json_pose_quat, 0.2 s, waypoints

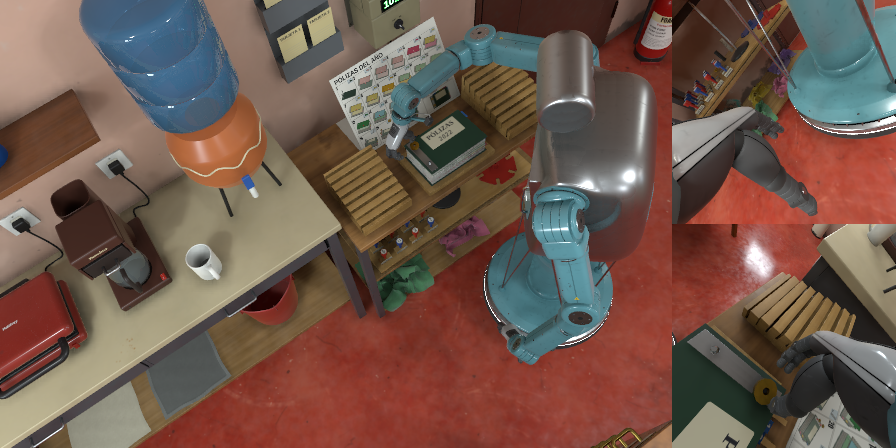R 546 -119 823, -23 -28 -93, 60 71 -37, 44, tips 9 19 124, 24 77 125, 7 78 125. L 104 322 407, -8 12 -99, -57 81 14, 96, tips 15 12 123, 21 -106 124, 4 -106 125. Base. Camera 210 914 2327, 28 -41 -87, -94 -28 -17
{"right": {"position": [0.546, -0.119, 0.823], "rotation": [0.062, -0.338, -0.922, 0.177], "gripper": 0.044, "thumb": [0.009, 0.019, 0.124], "index": [0.024, 0.077, 0.125], "middle": [0.007, 0.078, 0.125]}, "left": {"position": [0.104, 0.322, 0.407], "rotation": [0.020, 0.298, -0.952, -0.068], "gripper": 0.096, "thumb": [0.015, 0.012, 0.123], "index": [0.021, -0.106, 0.124], "middle": [0.004, -0.106, 0.125]}, "base": [0.000, 0.000, 0.000]}

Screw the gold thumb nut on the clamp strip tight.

{"right": {"position": [0.533, -0.114, 0.822], "rotation": [0.064, -0.357, -0.915, 0.175], "gripper": 0.046, "thumb": [0.017, 0.016, 0.125], "middle": [0.006, 0.077, 0.126]}, "left": {"position": [0.104, 0.322, 0.406], "rotation": [0.022, 0.299, -0.952, -0.066]}}
